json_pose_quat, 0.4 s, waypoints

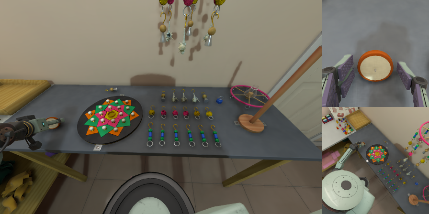R 666 429 37, 73 14 -67, 19 -98 0, 76. Base. Head -13 45. Camera 236 -19 461, 69 -16 -70, -23 -97 0
{"arm": {"position": [0.666, 0.429, 0.037], "rotation": [0.037, -0.910, -0.086, -0.405], "gripper": 0.076}, "base": [0.000, 0.000, 0.000], "head": [-0.234, 0.780]}

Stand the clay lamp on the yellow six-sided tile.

{"arm": {"position": [0.669, 0.430, 0.033], "rotation": [0.038, -0.909, -0.086, -0.405]}}
